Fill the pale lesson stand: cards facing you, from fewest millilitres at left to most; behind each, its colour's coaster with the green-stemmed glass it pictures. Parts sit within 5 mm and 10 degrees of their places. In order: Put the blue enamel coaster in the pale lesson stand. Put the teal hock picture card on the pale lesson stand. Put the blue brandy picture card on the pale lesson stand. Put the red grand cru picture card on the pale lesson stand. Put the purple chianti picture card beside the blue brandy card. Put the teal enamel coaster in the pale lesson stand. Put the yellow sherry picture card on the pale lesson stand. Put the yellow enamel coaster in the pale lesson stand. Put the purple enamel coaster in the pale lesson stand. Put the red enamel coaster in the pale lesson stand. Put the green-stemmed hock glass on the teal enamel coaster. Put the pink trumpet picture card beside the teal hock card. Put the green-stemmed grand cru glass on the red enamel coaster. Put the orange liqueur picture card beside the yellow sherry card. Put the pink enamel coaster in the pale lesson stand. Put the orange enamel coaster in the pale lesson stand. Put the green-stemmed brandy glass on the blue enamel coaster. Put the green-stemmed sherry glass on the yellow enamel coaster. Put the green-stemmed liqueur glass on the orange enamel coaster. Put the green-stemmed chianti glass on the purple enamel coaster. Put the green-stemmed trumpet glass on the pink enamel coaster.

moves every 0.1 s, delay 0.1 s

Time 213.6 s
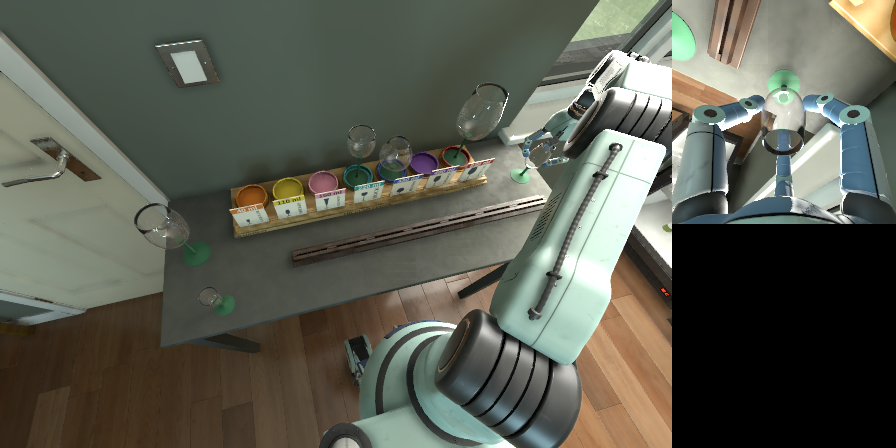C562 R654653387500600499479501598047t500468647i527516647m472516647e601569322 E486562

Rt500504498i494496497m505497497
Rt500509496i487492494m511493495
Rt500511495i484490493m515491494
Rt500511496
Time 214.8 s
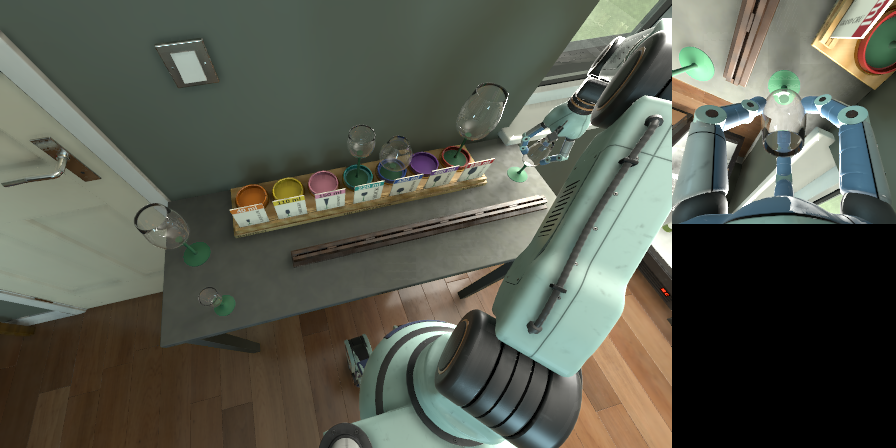C562 R641642379501600500479501598043t500470646i526515646m475515646e593549317 E486562

R456487470
R456489470
R457489471
R456490471
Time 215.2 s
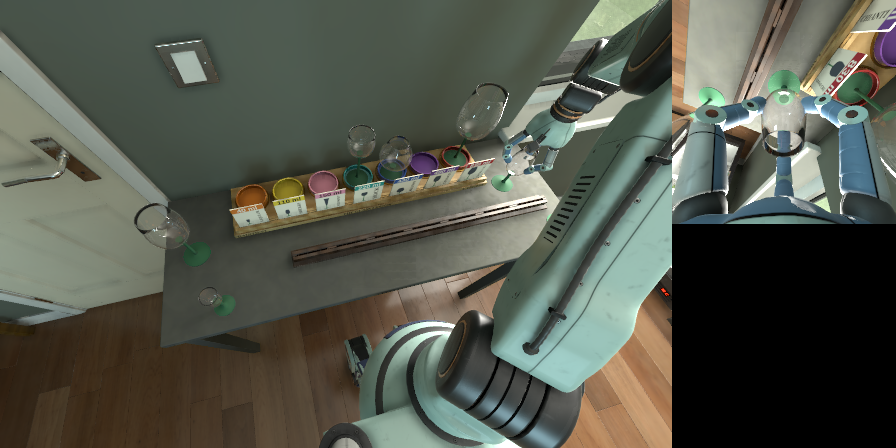C562 R622636366501600500479500598043t500470646i526515646m475515646e580530308 E486562

R456491472
R455491473
R454491475
R453491478
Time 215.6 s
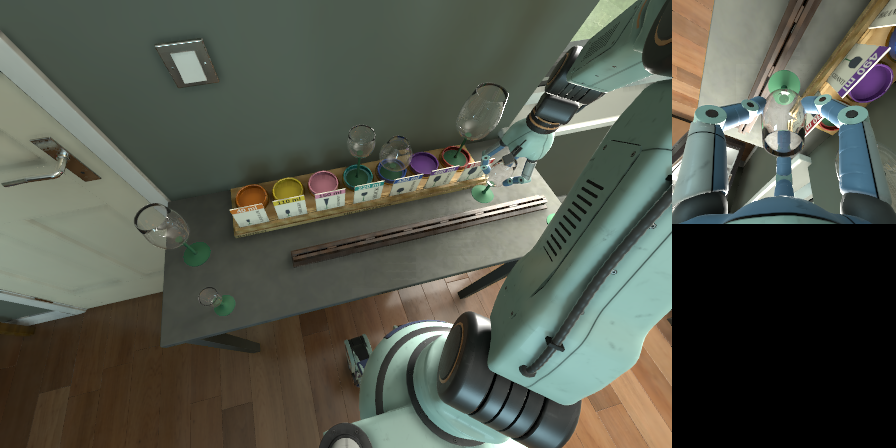C562 R602632354501600500479501598043t500470646i526515646m475515646e567518297 E486562

R452491481
R450490483
R450490487
R449491490
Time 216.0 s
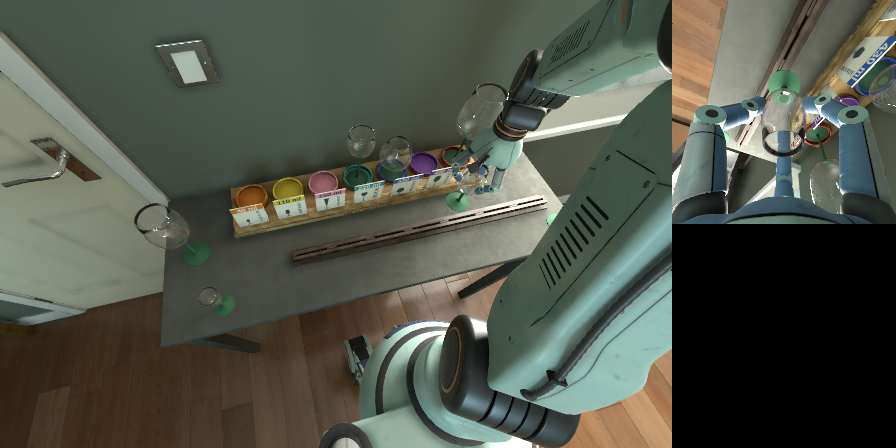C562 R580628347501600499479501598043t500470646i526515646m475515646e557510287 E486562

R449491493
R448491496
R447491500
R447491503
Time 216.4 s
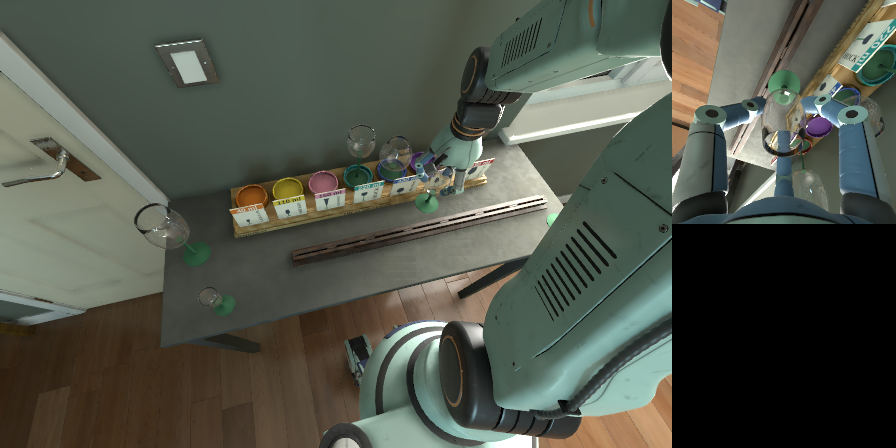C562 R557625344501600499479501598043t500470646i526515646m475515646e549507279 E486562

R447491506
R448491508
R448491511
R448492514
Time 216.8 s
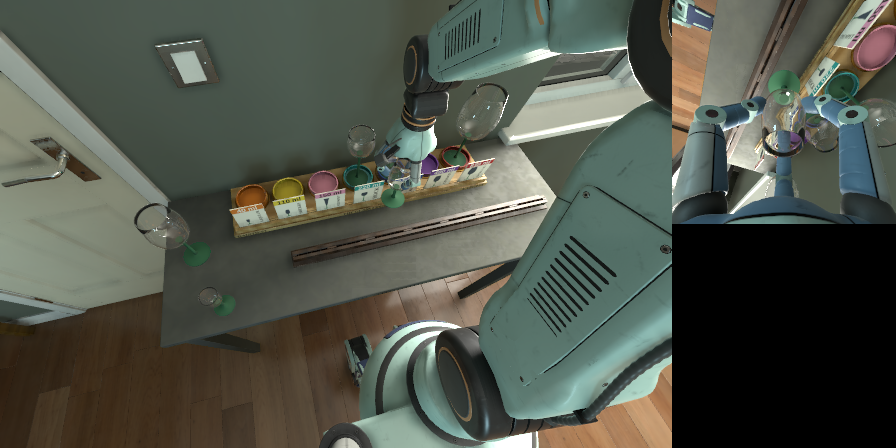C562 R535621347501600499479501598043t500470646i526515646m475515646e544507278 E486562

R448492515
R448492517
R450494518
R450496518
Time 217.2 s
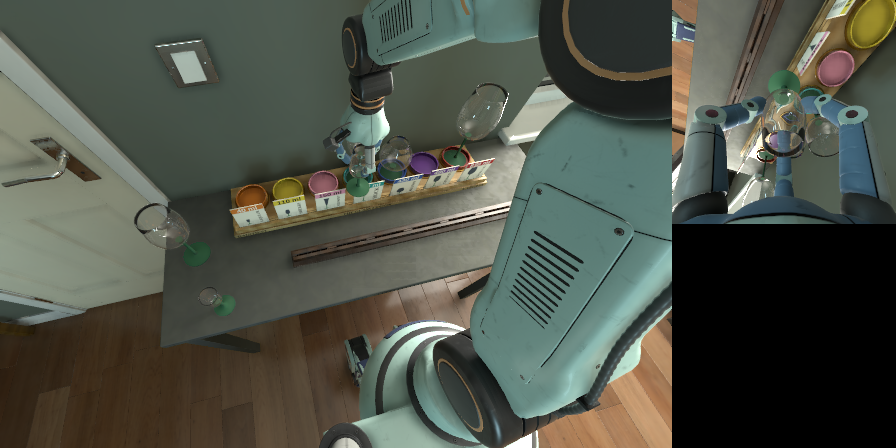C562 R512617354501600499479501598043t500470646i526515646m475515646e538509284 E486562

R449498518
R449500518i486490494m513492495
R450504518
R451508517
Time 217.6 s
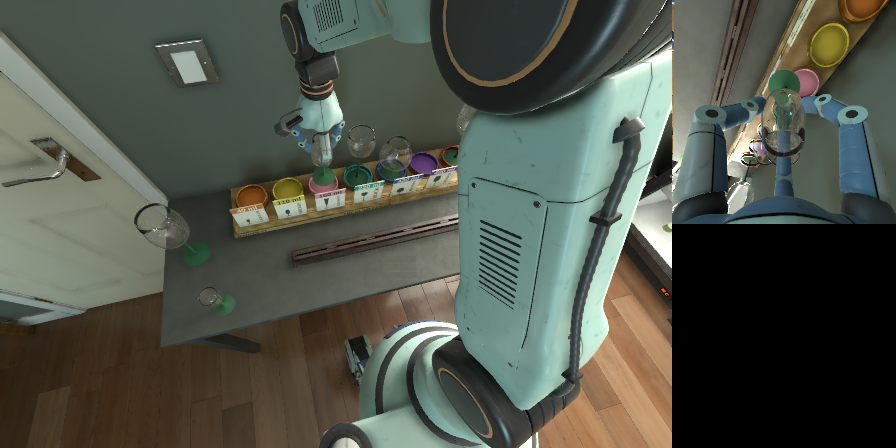C562 R490617363501600499479502598043t500470646i526515646m475514646e529516293 E486562

R453515516
R456523515
R464530513
R475536510
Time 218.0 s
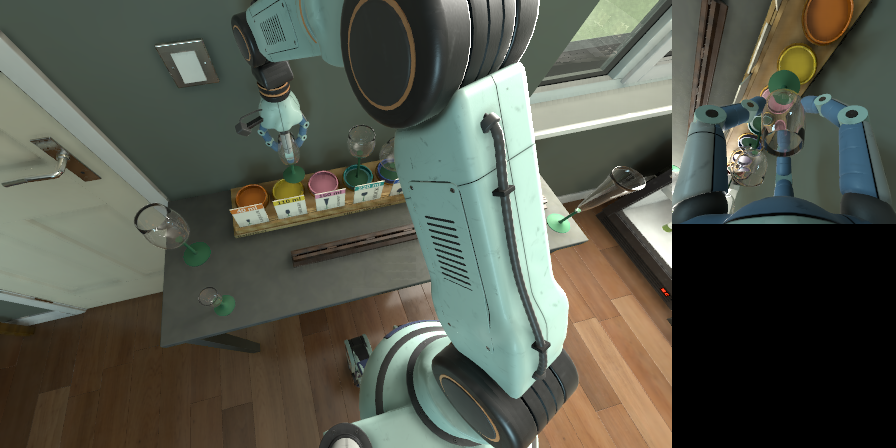C562 R469626370501600498479502598043t500470646i526515646m475514646e514530305 E486562

R485535506
R494529502
R498521501
R500514500500500500500
